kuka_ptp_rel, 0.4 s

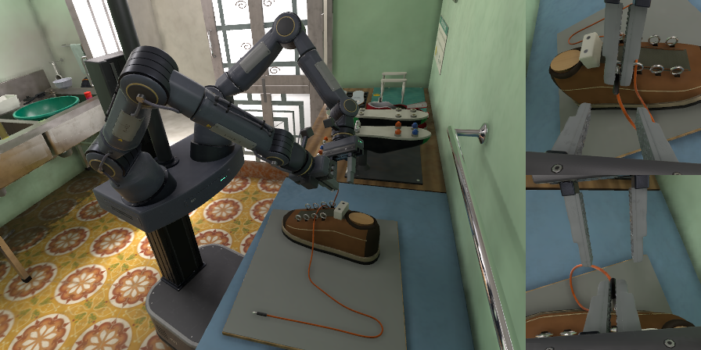R joints -17 53 9 92 9 10 89, 555 109 155, 35 58 -74, 90 2 44, 5. L joints 24 43 12 94 41 40 29, 560 158 145, 31 -73 -61, -90 -3 -43, 46. Torso joints 513. Base. Camera 877 -568 672, -54 65 -53, 80 58 -11

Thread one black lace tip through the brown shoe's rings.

R: GRIP(0.0)
L: PTP_REL {A1 -0.90, A2 0.83, A3 1.21, A4 1.13, A5 1.30, A6 -2.66, A7 -0.74}
